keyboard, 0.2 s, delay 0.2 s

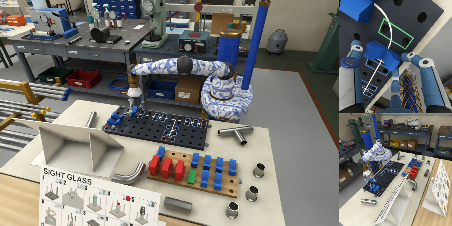R -229 783 1097, -3 99 -14, 24 14 96, 72, tips 0 -86 146, 22 9 147, -19 11 148. Base. Camera 818, -1 60 80, 100 1 0

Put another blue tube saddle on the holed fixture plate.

> x4 index 2 0 0
